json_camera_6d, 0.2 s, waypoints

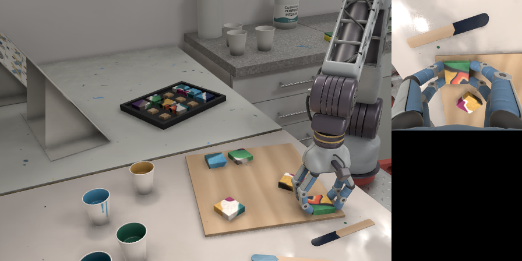R 277 155 880, 4 89 46, -99 11 -11, 48, tips 18 -31 147, 18 32 146, -18 32 147, -18 -32 147. Camera 1484, -5 -88 -47
{"arm": {"position": [0.277, 0.155, 0.880], "rotation": [0.148, 0.453, -0.879, -0.988, 0.106, -0.112], "gripper": 0.048, "thumb": [0.018, -0.031, 0.147], "index": [0.018, 0.032, 0.146], "middle": [-0.018, 0.032, 0.147], "ring": [-0.018, -0.032, 0.147]}}

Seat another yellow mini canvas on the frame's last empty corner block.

{"arm": {"position": [0.277, 0.155, 0.880], "rotation": [0.148, 0.453, -0.879, -0.988, 0.106, -0.112], "gripper": 0.030, "thumb": [0.018, -0.026, 0.146], "index": [0.018, 0.025, 0.145], "middle": [-0.018, 0.023, 0.145], "ring": [-0.018, -0.024, 0.145]}}
